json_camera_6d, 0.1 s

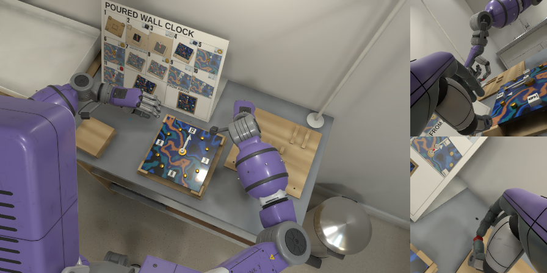R 105 -48 1063, 1 33 94, 16 -93 33, 1, tips 18 34 106, 19 56 108, 7 44 66, -10 41 59. L -172 -71 1050, 63 40 67, -76 13 64, 30, tips 15 -24 124, 21 -70 126, 4 -69 126, -12 -70 122. Base. Camera 1033, 0 -38 -92
{"right": {"position": [0.105, -0.048, 1.063], "rotation": [-0.987, -0.148, 0.059, 0.159, -0.932, 0.326], "gripper": 0.001, "thumb": [0.018, 0.034, 0.106], "index": [0.019, 0.056, 0.108], "middle": [0.007, 0.044, 0.066], "ring": [-0.010, 0.041, 0.059]}, "left": {"position": [-0.172, -0.071, 1.050], "rotation": [-0.173, 0.908, -0.382, -0.757, 0.126, 0.641], "gripper": 0.030, "thumb": [0.015, -0.024, 0.124], "index": [0.021, -0.070, 0.126], "middle": [0.004, -0.069, 0.126], "ring": [-0.012, -0.070, 0.122]}, "base": [0.000, 0.000, 0.000]}

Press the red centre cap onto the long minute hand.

{"right": {"position": [0.057, -0.025, 1.054], "rotation": [-0.992, -0.122, 0.044, 0.130, -0.933, 0.336], "gripper": 0.000, "thumb": [0.018, 0.037, 0.104], "index": [0.020, 0.052, 0.106], "middle": [0.007, 0.044, 0.067], "ring": [-0.010, 0.041, 0.059]}, "left": {"position": [-0.172, -0.071, 1.050], "rotation": [-0.172, 0.908, -0.382, -0.758, 0.126, 0.640], "gripper": 0.030, "thumb": [0.015, -0.023, 0.124], "index": [0.021, -0.069, 0.125], "middle": [0.004, -0.068, 0.126], "ring": [-0.012, -0.069, 0.122]}, "base": [0.000, 0.000, 0.000]}
